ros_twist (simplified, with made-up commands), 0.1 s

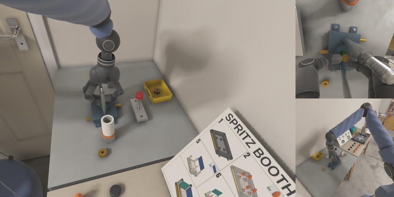R 539 -516 51, -12 9 -99, -79 59 15, 11, tips 0 -18 158, 15 14 160, -15 16 160. Base. Camera 168 -924 578, 65 35 -68, 54 -84 8

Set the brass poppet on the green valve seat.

twist: {linear: {x: 0.000, y: -0.001, z: -0.017}, angular: {x: 0.00, y: 0.00, z: 0.00}}
gripper: {position: 0.000}
thumb: {thumb_x: 0.000, thumb_y: 0.000, thumb_z: 0.000}
index: {index_x: 0.000, index_y: 0.000, index_z: 0.000}
middle: {middle_x: 0.000, middle_y: 0.000, middle_z: 0.000}
cmd_vel: {linear: {x: 0.000, y: 0.000}, angular: {z: 0.00}}
